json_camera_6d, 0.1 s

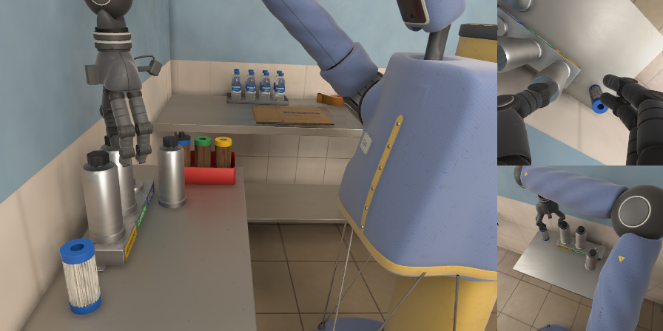R -236 -36 699, -4 92 40, 60 34 -73, 65, tips 0 -45 176, 15 43 178, -15 43 178. Base. Camera 511, 5 -92 -39
{"arm": {"position": [-0.236, -0.036, 0.699], "rotation": [0.800, -0.211, 0.561, 0.598, 0.336, -0.727], "gripper": 0.065, "thumb": [0.000, -0.045, 0.176], "index": [0.015, 0.043, 0.178], "middle": [-0.015, 0.043, 0.178]}, "base": [0.000, 0.000, 0.000]}

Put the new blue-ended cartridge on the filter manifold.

{"arm": {"position": [-0.253, -0.002, 0.660], "rotation": [0.784, -0.209, 0.585, 0.619, 0.331, -0.712], "gripper": 0.066, "thumb": [0.000, -0.044, 0.176], "index": [0.015, 0.043, 0.178], "middle": [-0.015, 0.043, 0.178]}, "base": [0.000, 0.000, 0.000]}
